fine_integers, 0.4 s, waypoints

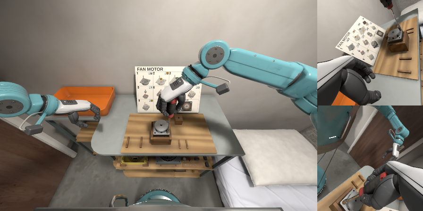R 399 -44 265, 0 -1 -100, -18 98 -1, 18, tips 15 29 124, 24 61 125, 6 61 123. L 398 287 201, -1 -1 -100, -76 65 0, 31, tips 15 -24 124, 24 -70 125, 6 -70 125. Base. Head 0 47. Camera 143 0 575, 68 0 -73, 0 -100 0
39852,-4442,26505,2888,-31228,127,1759,1539,2860,12384,2354,6089,12467,641,6150,12326,39790,28665,20149,13191,-28404,44,3105,1528,-2362,12412,2412,-6957,12529,595,-6976,12523,0,0,0,-3,8228

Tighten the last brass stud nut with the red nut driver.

39884,-4504,26261,-10366,-29534,41,218,1728,4259,11983,2202,5532,12292,609,5629,12159,39812,28673,20183,13196,-28402,35,3066,1455,-2352,12413,2409,-6963,12527,593,-6982,12519,-3,3,-1,19,8241
